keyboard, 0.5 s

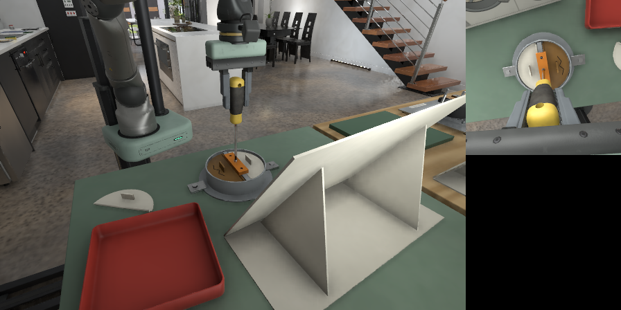R 5 182 518, 0 100 0, -94 0 -35, 33. Base. Camera 388, 0 52 85, 100 1 0

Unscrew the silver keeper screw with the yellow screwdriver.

> a1 r8 s2 e38 x10
